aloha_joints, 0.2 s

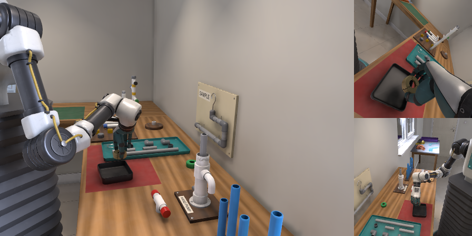R joints -12 27 123 51 -78 -39, 337 -231 899, 0 1 -100, 58 81 0, 45, tips 15 17 124, 22 78 125, 3 76 125, -13 70 122, -27 72 109. Torso joints 458. Base. Camera -400 -926 1313, 83 49 -26, 52 -86 3
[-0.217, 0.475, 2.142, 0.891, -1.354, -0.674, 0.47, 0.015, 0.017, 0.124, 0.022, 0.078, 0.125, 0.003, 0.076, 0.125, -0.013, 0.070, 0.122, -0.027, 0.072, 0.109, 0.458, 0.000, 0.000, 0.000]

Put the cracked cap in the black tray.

[-0.271, 0.321, 2.135, 0.732, -1.346, -0.706, 0.32, 0.016, 0.037, 0.120, 0.021, 0.064, 0.123, 0.004, 0.068, 0.123, -0.013, 0.070, 0.122, -0.027, 0.072, 0.109, 0.458, 0.000, 0.000, 0.000]
